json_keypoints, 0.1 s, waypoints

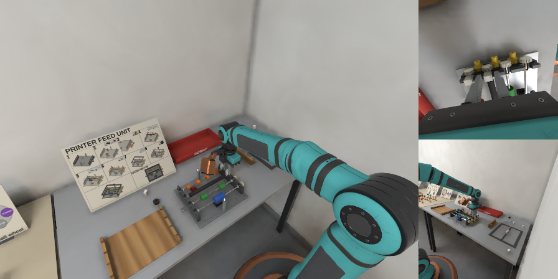R 516 -211 73, 0 0 -100, -96 28 0, 27. Camera 143 375 793, 51 -61 -61, -78 -63 -1
{"arm": {"points": [515.2, -211.0, 192.9, 538.0, -217.5, 73.0, 493.0, -204.6, 72.9]}}

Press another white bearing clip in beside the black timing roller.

{"arm": {"points": [515.7, -211.7, 193.3, 538.1, -217.6, 73.3, 493.1, -204.4, 73.4]}}
